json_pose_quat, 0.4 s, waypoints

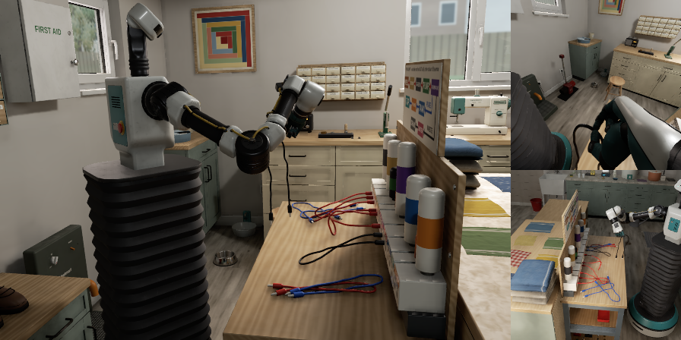R 369 -268 358, -40 31 -86, 63 78 -1, 0, tips 18 36 106, 19 50 108, 7 45 63, -10 43 56, -22 42 51. Base. Camera -577 -1423 593, 58 79 -22, 80 -60 -4
{"arm": {"position": [0.369, -0.268, 0.358], "rotation": [0.248, -0.324, -0.909, -0.084], "gripper": 0.000, "thumb": [0.018, 0.036, 0.106], "index": [0.019, 0.050, 0.108], "middle": [0.007, 0.045, 0.063], "ring": [-0.010, 0.043, 0.056], "little": [-0.022, 0.042, 0.051]}, "base": [0.000, 0.000, 0.000]}

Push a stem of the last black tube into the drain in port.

{"arm": {"position": [0.369, -0.269, 0.358], "thumb": [0.022, 0.063, 0.085], "index": [0.025, 0.026, 0.085], "ring": [-0.011, 0.042, 0.056], "little": [-0.021, 0.042, 0.051]}, "base": [-0.056, -0.053, 0.015]}
